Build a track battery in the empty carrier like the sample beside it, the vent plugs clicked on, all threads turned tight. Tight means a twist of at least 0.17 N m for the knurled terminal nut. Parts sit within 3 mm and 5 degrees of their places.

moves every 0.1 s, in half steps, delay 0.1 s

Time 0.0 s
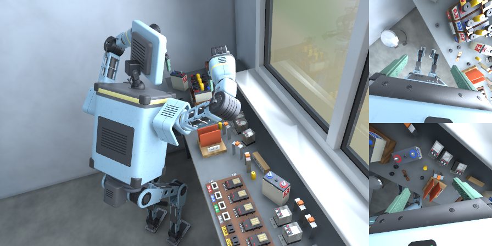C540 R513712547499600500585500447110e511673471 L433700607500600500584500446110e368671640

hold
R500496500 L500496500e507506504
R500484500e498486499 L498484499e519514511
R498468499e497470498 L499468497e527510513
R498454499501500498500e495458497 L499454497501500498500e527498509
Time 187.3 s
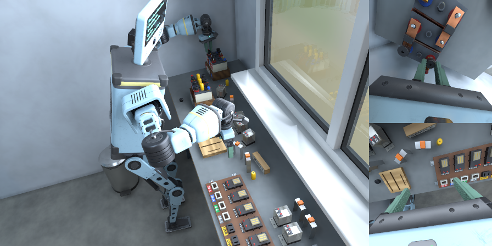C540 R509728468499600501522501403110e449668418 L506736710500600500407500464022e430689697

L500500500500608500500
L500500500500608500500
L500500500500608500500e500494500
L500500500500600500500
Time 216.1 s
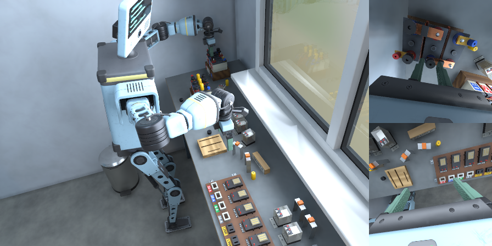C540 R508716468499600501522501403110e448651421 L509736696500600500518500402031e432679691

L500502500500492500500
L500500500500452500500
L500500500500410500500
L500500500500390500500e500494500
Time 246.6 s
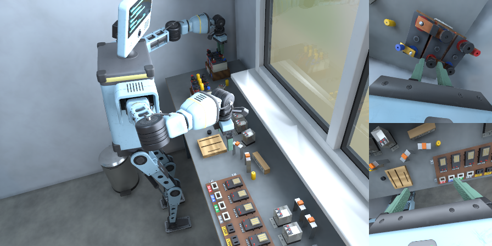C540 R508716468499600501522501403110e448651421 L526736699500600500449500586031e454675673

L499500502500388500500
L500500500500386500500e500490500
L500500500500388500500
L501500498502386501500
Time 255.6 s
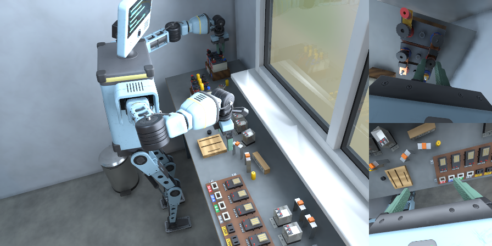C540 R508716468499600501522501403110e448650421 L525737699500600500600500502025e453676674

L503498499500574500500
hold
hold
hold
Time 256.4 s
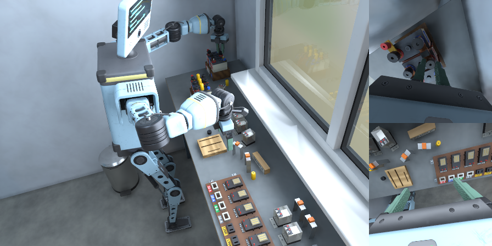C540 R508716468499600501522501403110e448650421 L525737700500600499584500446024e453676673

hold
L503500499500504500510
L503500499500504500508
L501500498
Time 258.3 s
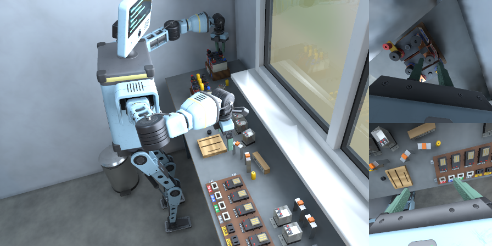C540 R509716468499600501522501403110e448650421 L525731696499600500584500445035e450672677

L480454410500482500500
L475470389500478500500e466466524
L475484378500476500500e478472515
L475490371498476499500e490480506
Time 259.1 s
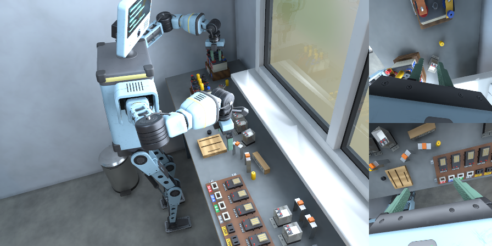C540 R508716468499600501522501403110e448650421 L514724649500600500596500474035e443662681

L474512368498476499500
L473512370498476499500e542488459
L472516371499476502500e547488451
L472520371499476502500e549494443
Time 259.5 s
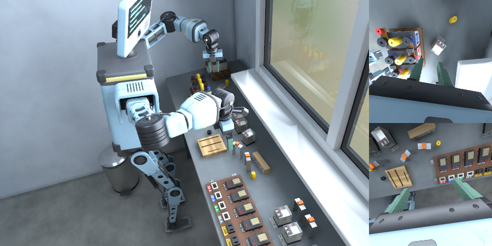C540 R508717468499600501522501403110e448651421 L507727618499600500600501493035e453660671

L475520371498476499500
L474524372500476500500
L473530374500476500500
L474532375498476499500
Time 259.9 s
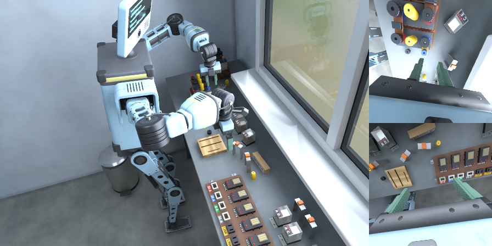C540 R508716468499600501522501403110e448650421 L501732590499600501599500511035e464660655

L474536375498476499500e542512406
L473540377500476500500e539514398
L476548380500476500500e533524397
L476560385498476499500e526536397
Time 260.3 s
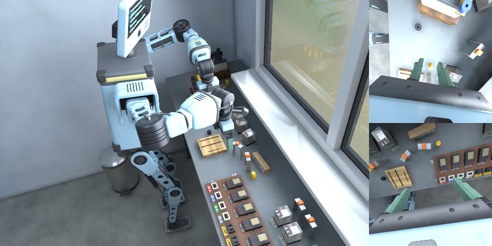C540 R508717468499600501522501403110e448651421 L495742563499600501596501529035e473664634

L479566399498478499500
L481576416500478500500
L488568440498482499500
L495548468498490499500
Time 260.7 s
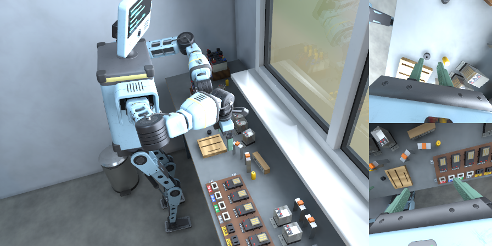C540 R509716468499600501522501403110e448650421 L491756545499600500590501544035e475674615

L498526487498496499500
hold
hold
hold
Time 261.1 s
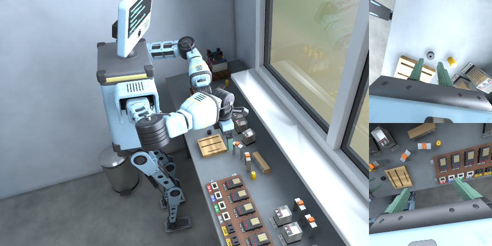C540 R508716468499600501522501403110e448650421 L490760543500600500589500545035e475676613

hold
L500512500
L500528500500498500500
L500544500
L502552501
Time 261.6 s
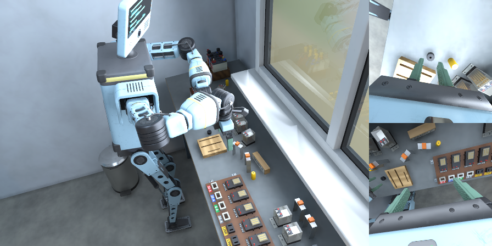C540 R508716468499600501522501403110e448650421 L490764543500600500589501546035e475680612

L499544502
L500526500
L500512500
hold
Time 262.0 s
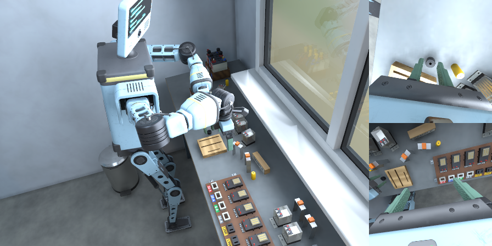C540 R509716468499600501522501403110e448650421 L491772543500600500589501546035e474684611

hold
L500500500500500500465
hold
hold
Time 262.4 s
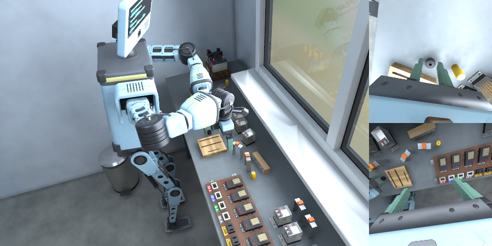C540 R508716468499600501522501403110e448650421 L490772543500600500589500546024e474684611

hold
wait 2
L502484501500494500500
L502464504500488500500
L504432514500470500500
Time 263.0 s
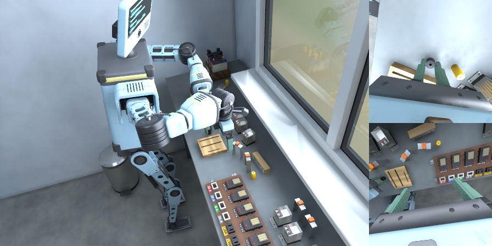C540 R509716468499600501522501403110e448650421 L491770543500600500587500549023e475682612

L505404524500448500500
L511390541502432501500
L515392559502424501500e491422560
L518404577500420500500e485426574
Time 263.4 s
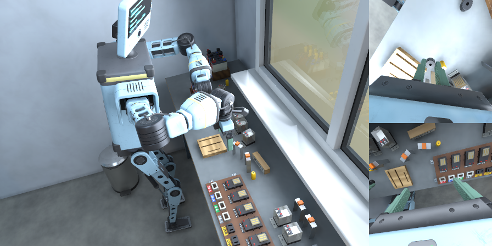C540 R508716468499600501522501403110e448650421 L492749550500600500561500579023e474667623

L522414591499420502500e478436584
L526430604499420502500
L528440613502420501500
L528454617502420501500
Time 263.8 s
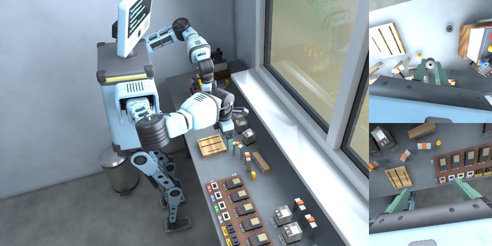C540 R509716468499600501522501403110e448650421 L498732570500600499505501600023e468655642

L530460621500420500500
L531468623500420500500
L531474623502420501500
L533482624502420501500e456486560
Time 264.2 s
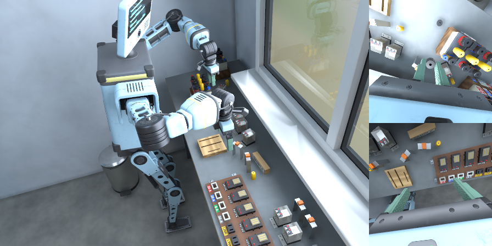C540 R508716468499600501522501403110e448650421 L504724597500600499447500585023e459651660

L533486624500420500500e458490554
L532490626500420500500
L532494626500420500500
L531500628502420501500
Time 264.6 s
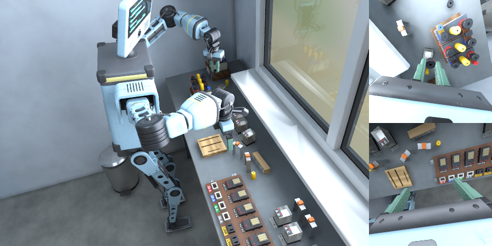C540 R508716468499600501522501403110e448651420 L512721624500600499408500540023e450650671

L534502627502420501500
L532506626501420498500
L532510626501420498500
L532514626500420500500
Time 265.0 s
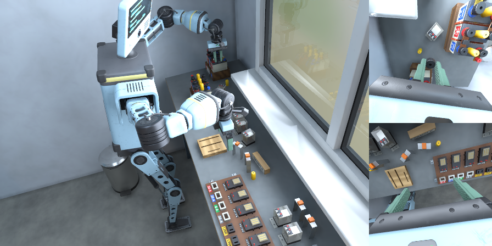C540 R509716468499600501522501403110e448650421 L519722651500600499402500480023e446654676

L531518623502422501500e512520495
L531526616502426501500
L528530604503430499500
L519532575501448498500
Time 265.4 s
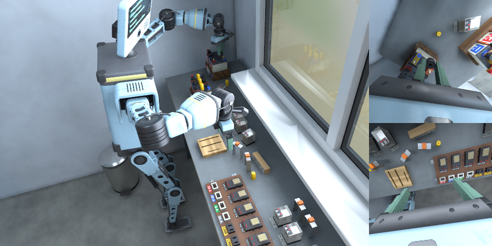C540 R508716468499600501522501403110e448650421 L526726678499600499429499429023e450660674

L513522546501468498500
L507512520500484500500
hold
hold
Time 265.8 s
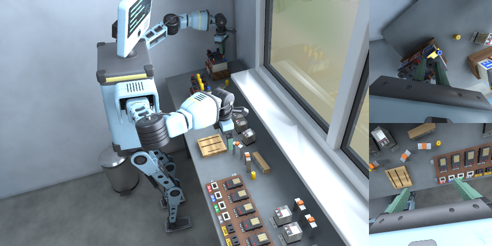C540 R508716468499600501522501403110e448650421 L528730687500600499447499415023e453664672

hold
hold
L501502498502486501500
L501506498502470501500
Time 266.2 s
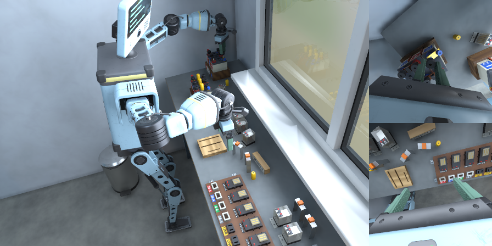C540 R508716468499600501522501403110e448650421 L528730686500600499446499416023e453664672

L501512498500454500500
L501518498500448500500
L500520500500464500500
L502520501500482500500
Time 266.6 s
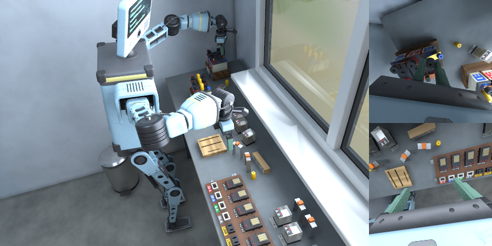C540 R508716468499600501522501403110e448650421 L528733686499600500478500403023e454666672

L500516500
L500512500
hold
hold
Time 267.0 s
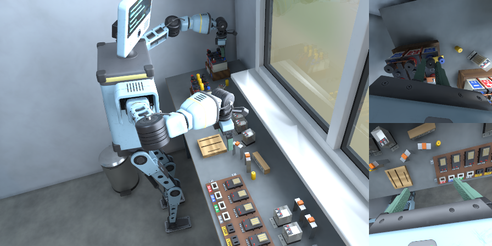C540 R508716468499600501522501403110e448650421 L528736686500600500482500402023e454667672

hold
L500502500500550500500
L501502498500600500500
L500502500500620500500
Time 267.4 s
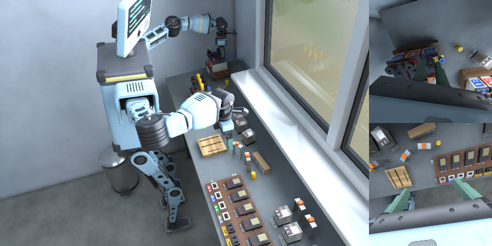C540 R508716468499600501522501403110e448650421 L528736686500600500459500409023e454667672

L500502500501622498500
L500502500501620498500
L500502500500620500500
L500500500500620500500
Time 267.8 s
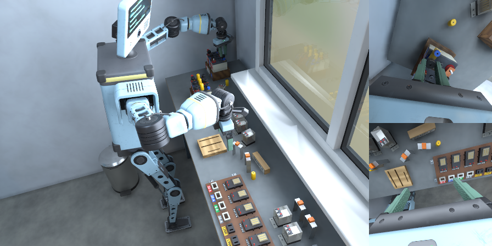C540 R508716468499600501522501403110e448650421 L528736686500600500403500475023e453669673

L500500500500620500500
L500500500498620499500
L500500500498618499500
L501500498500618500500
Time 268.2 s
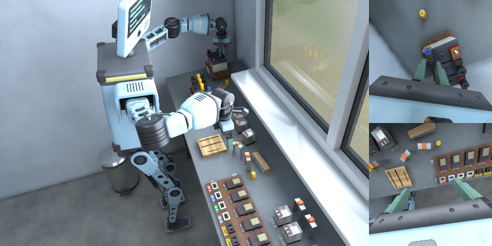C540 R509716468499600501522501403110e448650421 L528736686500600499419501559023e452670674

L501500498500620500500
L501500498498618499500
L501500498498620499500
L501500498498620499500
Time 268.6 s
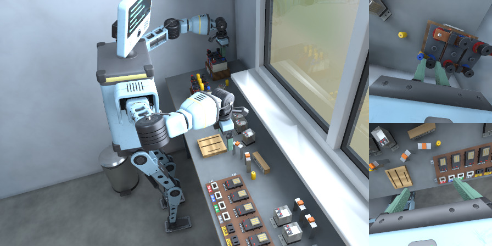C540 R508716468499600501522501403110e448650421 L528736686500600499495501600023e452672674

L501500498498618499500
L501500498498618499500
L501500498500620500500
L501500498500620500500
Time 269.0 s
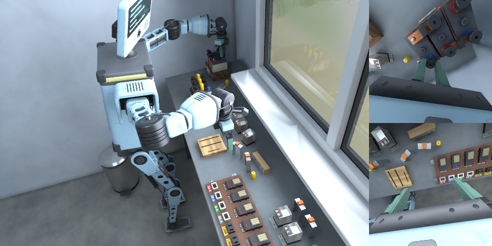C540 R508716468499600501522501403110e448650421 L528736686500600499567501575023e452673674

L501500498500620500500
L501500498498620499500
L501500498498620499500e503498499
L501500498500620500500
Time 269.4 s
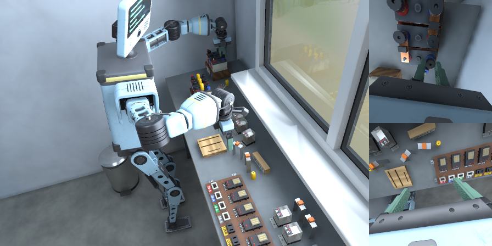C540 R508716468499600501522501403110e448650421 L528736686500600499599500484023e452673674

L501500498500618500500
L501500498500620500500
L501502498500612500510
L501502498500570500508
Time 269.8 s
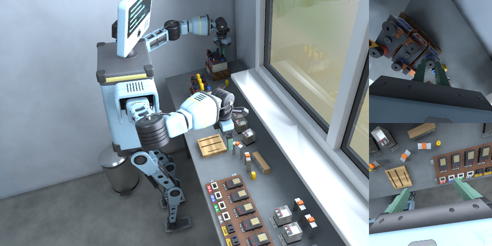C540 R508716468499600501522501403110e448650421 L528736686500600500550500414023e452674674

L500500500500524500500
hold
L499500502500492500500
L500496500500452500500
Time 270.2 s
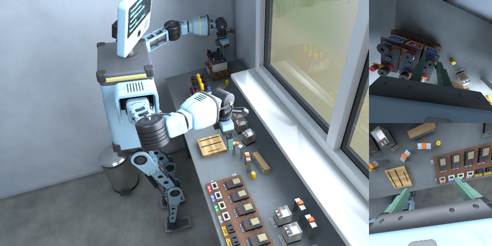C540 R509716468499600501522501403110e448650421 L528736686500600500532500405031e452674674

L500492500500410500500
L500494500500388500500
L498498499499382502500
L498500499499380502500e503492499
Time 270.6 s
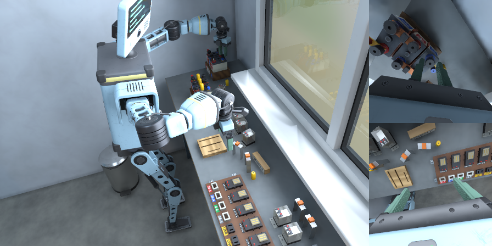C540 R508716468499600501522501403110e448650421 L528735686500600500584500445031e453674674

L500500500500380500500
L500500500500384500500
L502498501500384500500
L500500500500384500500
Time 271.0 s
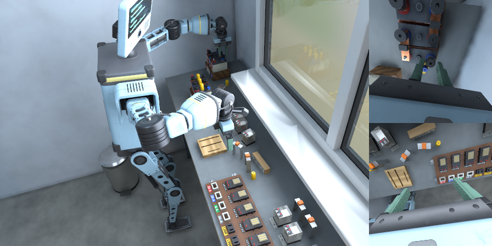C540 R508716468499600501522501403110e448651421 L528735686499600499595501530031e453672674

L500502500500386500500
L500500500502386501500
L500500500502386501500
L500500500500386500500e498490499
